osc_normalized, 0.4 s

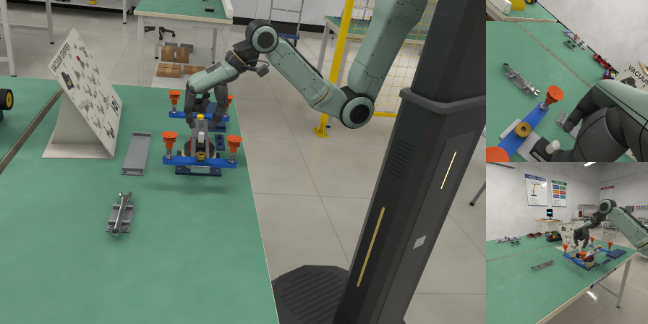R 244 469 974, 1 4 -100, 38 92 4, 17, tips 19 31 148, 20 81 150, 8 52 89, -14 49 79. Base. Camera -626 1004 1432, 69 -54 -48, -56 -82 11

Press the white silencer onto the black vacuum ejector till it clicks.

[-0.095, -0.099, 0.213, 0.000, 0.000, 0.000, 0.44, -0.001, -0.073, 0.000, -0.006, 0.075, 0.000, 0.000, 0.000, 0.000, 0.000, 0.000, 0.000, 0.000, 0.000, 0.000]
